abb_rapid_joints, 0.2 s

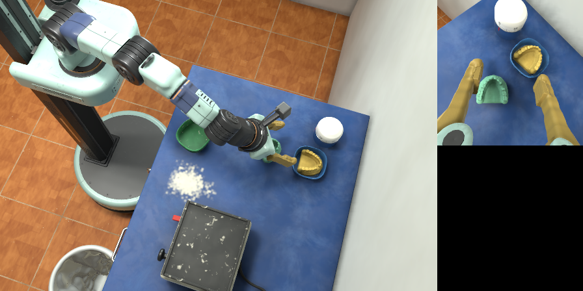R joints 19 62 47 41 50 108, 570 -55 82, 55 34 -76, 53 -85 1, 76. Torso joints 724. Camera 526 -428 978, -10 34 -94, 95 31 1
MoveAbsJ [18.7,62.3,47.1,40.6,49.9,108.0], vmax, fine, tool0;
g_MoveTo 75.7;
Set_torso [723.8];

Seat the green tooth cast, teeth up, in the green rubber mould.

MoveAbsJ [20.2,61.2,48.2,39.5,55.9,102.2], vmax, fine, tool0;
